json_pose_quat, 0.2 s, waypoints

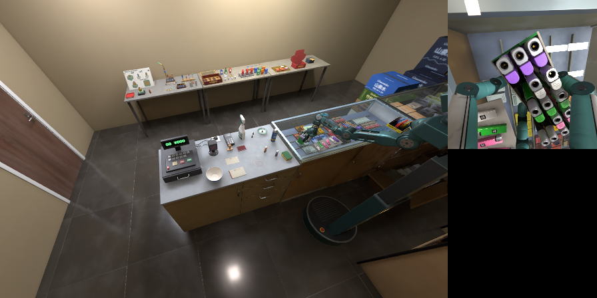R 603 215 49, 17 7 -98, 79 -60 9, 70, tips 0 -38 152, 47 27 153, -32 19 152. Base. Camera -235 1324 1236, 63 -18 -75, -32 -95 -4
{"arm": {"position": [0.603, 0.215, 0.049], "rotation": [0.005, 0.891, 0.445, 0.092], "gripper": 0.070, "thumb": [0.000, -0.038, 0.152], "index": [0.047, 0.027, 0.153], "middle": [-0.032, 0.019, 0.152]}, "base": [0.000, 0.000, 0.000]}

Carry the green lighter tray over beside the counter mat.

{"arm": {"position": [0.597, 0.228, 0.039], "rotation": [0.013, 0.920, 0.382, 0.087], "gripper": 0.056, "thumb": [0.000, -0.032, 0.150], "index": [0.031, 0.018, 0.151], "middle": [-0.023, 0.014, 0.149]}}
